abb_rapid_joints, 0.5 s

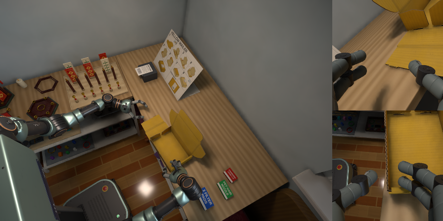R joints 31 6 73 47 -100 9, 578 -127 95, 2 66 -75, 100 -2 0, 27, tips 0 -23 145, 12 22 147, -12 22 147. L joints 16 21 61 103 -54 -39, 642 257 67, 69 -69 -22, -67 -50 -55, 57, tips 0 37 145, 12 -37 146, -12 -37 146. Torso joints 737. Base. Camera 406 -283 1082, 31 40 -86, 83 -56 4
T_ROB_R: MoveAbsJ [30.6,5.7,72.8,47.1,-100.2,8.6], vmax, fine, tool0;
T_ROB_R: g_MoveTo 27.4;
T_ROB_R: Set_thumb [0.0,-22.5,145.1];
T_ROB_R: Set_index [11.5,22.1,146.9];
T_ROB_R: Set_middle [-11.5,21.9,147.0];
T_ROB_L: MoveAbsJ [15.8,21.2,61.4,103.2,-53.7,-39.0], vmax, fine, tool0;
T_ROB_L: g_MoveTo 56.8;
T_ROB_L: Set_thumb [0.0,37.4,145.2];
T_ROB_L: Set_index [11.5,-36.5,146.4];
T_ROB_L: Set_middle [-11.5,-36.5,146.3];
Set_torso [737.4];
Set_base [0.0,0.0,0.0];

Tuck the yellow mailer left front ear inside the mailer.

T_ROB_R: MoveAbsJ [29.9,0.2,65.4,41.5,-93.1,4.4], vmax, fine, tool0;
T_ROB_R: g_MoveTo 20.7;
T_ROB_R: Set_thumb [0.0,-20.3,146.2];
T_ROB_R: Set_index [11.5,17.7,146.9];
T_ROB_R: Set_middle [-11.5,17.6,147.0];
T_ROB_L: g_MoveTo 57.2;
T_ROB_L: Set_thumb [0.0,37.7,145.2];
T_ROB_L: Set_index [11.5,-36.9,146.5];
T_ROB_L: Set_middle [-11.5,-36.9,146.3];
